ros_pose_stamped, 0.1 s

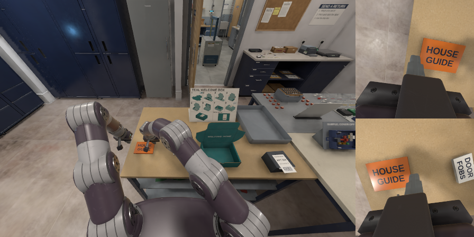R 503 168 957, 30 0 -95, 1 -100 0, 0. L 506 348 956, 27 0 -96, -1 -100 0, 0. Base. Camera 24 3 1643, 72 1 -69, 1 -100 0
right_pose: {position: {x: 0.5032, y: 0.1677, z: 0.9566}, orientation: {x: -0.988, y: -0.003, z: -0.153, w: 0.000}}
right_gripper: {position: 0.0000}
left_pose: {position: {x: 0.5061, y: 0.3483, z: 0.9557}, orientation: {x: -0.991, y: 0.003, z: -0.135, w: 0.000}}
left_gripper: {position: 0.0000}
base: {forward: 0.0000, left: 0.0000, turn_left: 0.000}

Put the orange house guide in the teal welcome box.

right_pose: {position: {x: 0.5012, y: 0.1651, z: 0.9210}, orientation: {x: -0.991, y: 0.002, z: -0.136, w: 0.003}}
left_pose: {position: {x: 0.5038, y: 0.3444, z: 0.9212}, orientation: {x: -0.991, y: 0.003, z: -0.136, w: 0.001}}
left_gripper: {position: 0.0002}
base: {forward: 0.0000, left: 0.0001, turn_left: 0.000}
